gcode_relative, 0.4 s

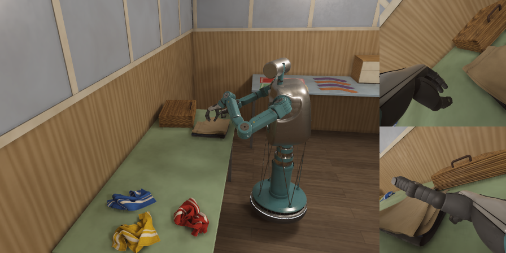R 505 -224 34, 0 88 -47, 100 0 0, 51, tips 117 9 62, 29 110 121, 5 40 64. L 554 176 203, 9 0 -100, -100 1 -9, 22, tips 15 -29 124, 21 -65 125, 4 -65 125. Base. Camera 292 2035 1040, 20 -88 -43, -98 -21 -3

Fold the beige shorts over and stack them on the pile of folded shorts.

T1 G91 G1 X-0.5 Y13.3 Z7.3 A0.0 B0.0 C0.0 S50.8
